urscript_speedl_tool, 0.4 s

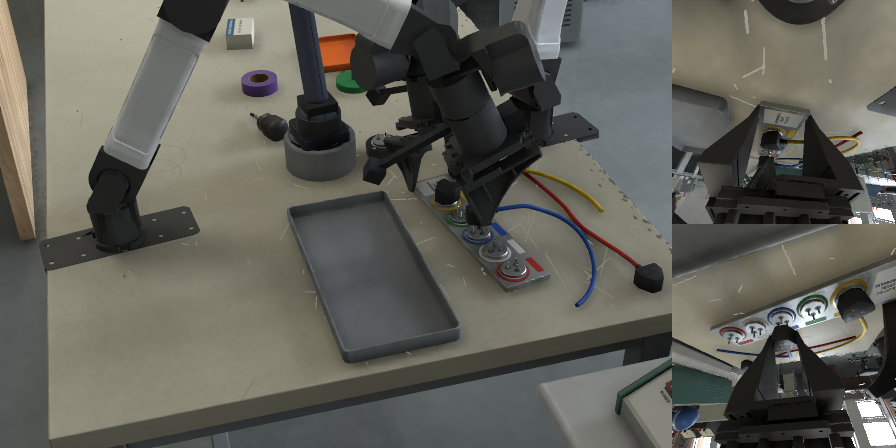R 144 698 1011, 41 91 8, -21 0 98, 29. L 96 730 1139, 15 93 -35, 91 0 41, 59. Camera 747, -3 58 82, 100 4 0

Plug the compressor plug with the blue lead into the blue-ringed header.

speedl(in_tool([0.005, 0.000, 0.012, 0.00, 0.00, 0.00]), a=5) # right
rq_move(189) # right
speedl(in_tool([0.000, 0.000, 0.000, 0.00, 0.00, 0.00]), a=5) # left
rq_move(87) # left
